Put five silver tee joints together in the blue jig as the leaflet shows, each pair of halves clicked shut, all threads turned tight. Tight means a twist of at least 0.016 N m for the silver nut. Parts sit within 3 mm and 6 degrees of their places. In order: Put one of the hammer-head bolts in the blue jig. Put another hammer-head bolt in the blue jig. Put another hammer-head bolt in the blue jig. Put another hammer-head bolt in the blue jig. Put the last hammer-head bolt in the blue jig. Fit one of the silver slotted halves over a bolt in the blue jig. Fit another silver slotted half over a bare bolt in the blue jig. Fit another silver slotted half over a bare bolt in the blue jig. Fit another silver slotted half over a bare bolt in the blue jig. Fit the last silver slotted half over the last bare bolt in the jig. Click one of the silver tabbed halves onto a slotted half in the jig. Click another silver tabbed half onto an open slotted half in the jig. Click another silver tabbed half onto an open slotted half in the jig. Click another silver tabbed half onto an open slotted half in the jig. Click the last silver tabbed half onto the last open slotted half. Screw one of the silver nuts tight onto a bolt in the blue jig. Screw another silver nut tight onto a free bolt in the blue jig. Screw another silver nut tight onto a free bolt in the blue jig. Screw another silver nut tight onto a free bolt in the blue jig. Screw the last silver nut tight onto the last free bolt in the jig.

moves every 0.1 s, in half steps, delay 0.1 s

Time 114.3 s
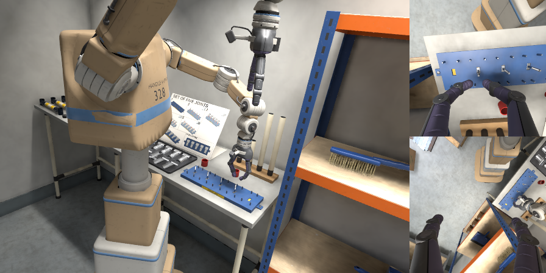C522 R533533411500600500506500600126t500426646i500574647e485468382 L549641489500600500421500562017t500517646i500484646e524548530

hold
B495503501
B487508502
B478514503
B470519504
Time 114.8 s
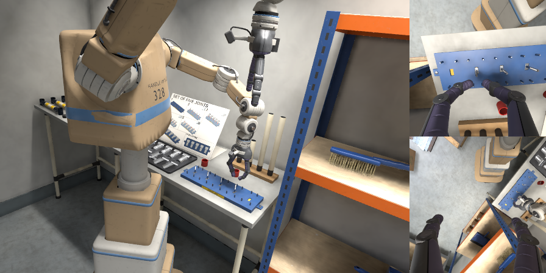C522 R530534413500600500506500600126t500426646i500574647e480468385 L546642492499600500421500561017t500517646i500484646e519548535

B462525506
B456529507
B450532508
B447533508
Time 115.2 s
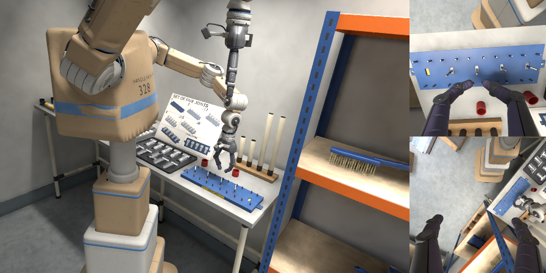C522 R514533427500600500504500600126t500426646i500574647e464468399 L529641506500600500420500560017t500517646i500484646e500548549

B445535508
B446534508
B446535509
B451532508
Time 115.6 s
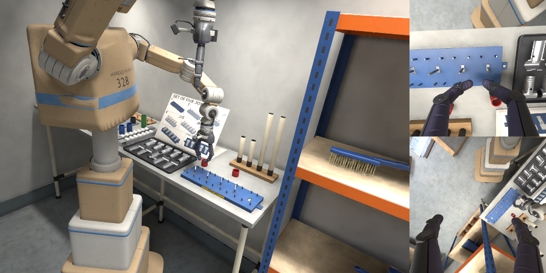C522 R492533445500600500501500600126t500426646i500574647e444468416 L505641524500600500418500558017t500517646i500484646e475548566

B455529507
B461525506
B468521505
B476515504
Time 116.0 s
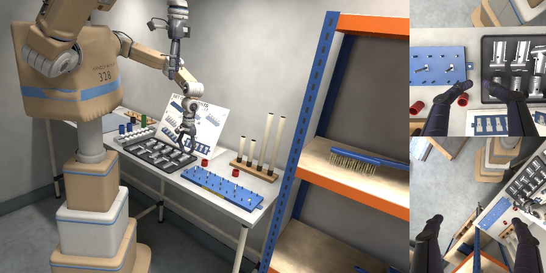C522 R475533459500600500499500600126t500426646i500574647e428468428 L486641539500600499417500556017t500517646i500484646e457548578

B485509502
hold
hold
L498498501 B500500500
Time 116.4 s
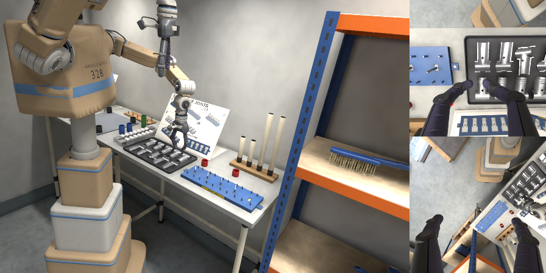C522 R470533463500600500499500600126t500426646i500574647e425468431 L480641543500600499417500556017t500517646i500484646e453548581

L486494519500504500500
L472490540501506498500
L460488562501508498500
L456490577500508500500
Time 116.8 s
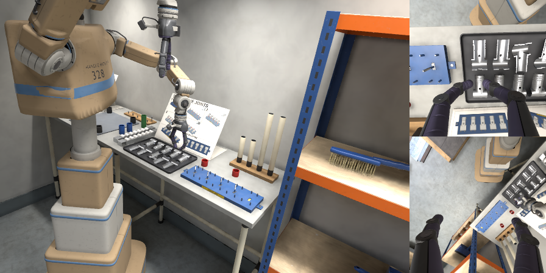C522 R470533463500600500499500600126t500426646i500574647e424468430 L477641548501600500419500558017t500517646i500484646e452547591

L451492586499508502500
L448492589499506502500
L445492593
L446490591501502502500e458484584
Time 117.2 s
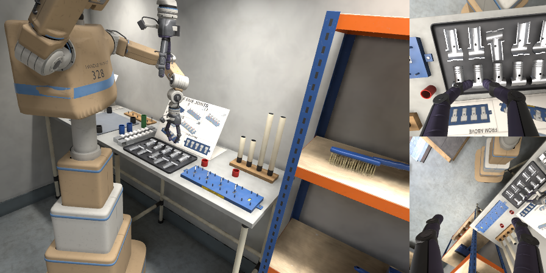C522 R470533463500600500499500600126t500426646i500574647e424468431 L467639567501600500422501562017t500517646i500484646e445546613

L444490590e453480580
L446488589
L446488589500498500500
L445488593
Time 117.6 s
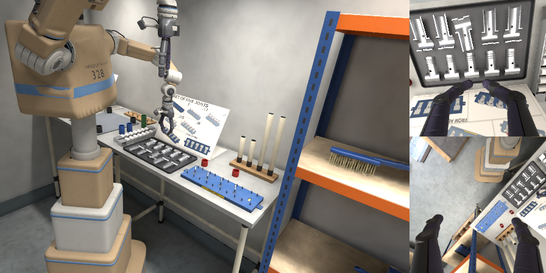C522 R470533463500600500499500600126t500426646i500574647e424468431 L455637587500600500422500563017t500517646i500484646e432542631

L445490593
L446490591
L448488591
L452488590
